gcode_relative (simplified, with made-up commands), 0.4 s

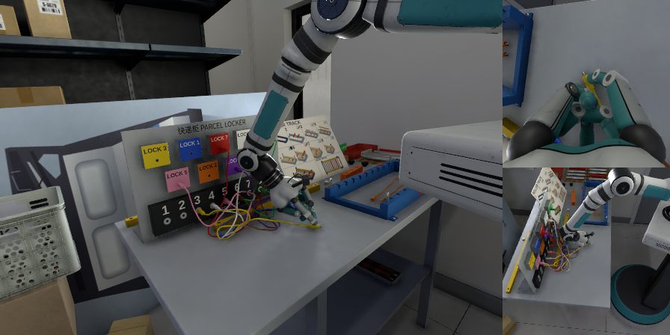R 497 181 28, -27 -59 -76, 32 70 -65, 25, tips 0 17 122, 15 -5 147, -15 -21 74, 12 -15 97, -16 -5 147. Base. Camera -130 504 386, 94 -23 -27, -26 -96 -7

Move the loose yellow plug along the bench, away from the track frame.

G91 G1 X-1.5 Y-2.0 Z-14.1 A0.0 B0.0 C0.0 S31.6
M100 (thumb) 0.0 0.7 -2.4
